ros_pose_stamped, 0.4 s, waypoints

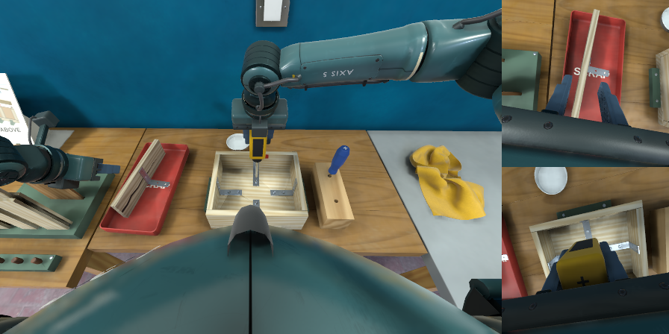R 472 -18 989, 26 0 -97, -1 -100 0, 42. L 408 360 952, 57 -8 -82, -16 -99 -2, 39. Base. Head 0 52. Camera 105 0 1343, 62 0 -79, 0 -100 0
right_pose: {position: {x: 0.4723, y: -0.0183, z: 0.9893}, orientation: {x: -0.992, y: 0.003, z: -0.129, w: 0.000}}
right_gripper: {position: 0.0418}
left_pose: {position: {x: 0.4079, y: 0.3600, z: 0.9519}, orientation: {x: 0.950, y: -0.079, z: 0.303, w: 0.017}}
left_gripper: {position: 0.0387}
base: {forward: 0.0000, left: 0.0000, turn_left: 0.000}
head: {pan: -0.001, tilt: 0.908}

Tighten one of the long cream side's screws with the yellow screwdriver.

right_pose: {position: {x: 0.4689, y: -0.0184, z: 0.9797}, orientation: {x: -0.992, y: 0.003, z: -0.129, w: 0.000}}
right_gripper: {position: 0.0318}
left_pose: {position: {x: 0.4077, y: 0.3601, z: 0.9519}, orientation: {x: 0.950, y: -0.079, z: 0.303, w: 0.017}}
base: {forward: -0.0002, left: -0.0002, turn_left: 0.000}
